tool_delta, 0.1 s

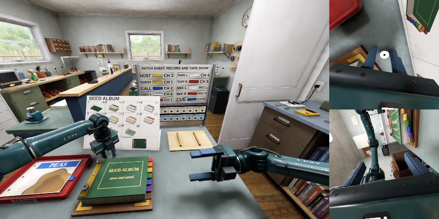R 94 325 253, -100 6 -8, 6 100 0, 96. L -275 461 416, 2 100 1, 60 -1 80, 34. Base. Camera 474, 0 43 90, 100 0 0

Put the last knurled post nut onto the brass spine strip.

L500500500500500500481 B500500500
